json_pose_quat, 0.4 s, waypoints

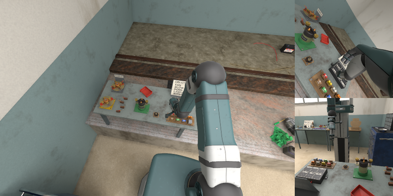R 545 162 250, 18 -3 -98, 90 40 16, 36, tips 15 21 124, 21 72 125, 4 73 125. Base. Camera 9 194 1101, 54 17 -82, 29 -96 0
{"arm": {"position": [0.545, 0.162, 0.250], "rotation": [0.086, 0.547, 0.832, 0.038], "gripper": 0.036, "thumb": [0.015, 0.021, 0.124], "index": [0.021, 0.072, 0.125], "middle": [0.004, 0.073, 0.125]}, "base": [0.000, 0.000, 0.000]}

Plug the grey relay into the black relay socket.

{"arm": {"position": [0.583, -0.003, 0.255], "rotation": [0.091, 0.658, 0.747, 0.002], "gripper": 0.037}}
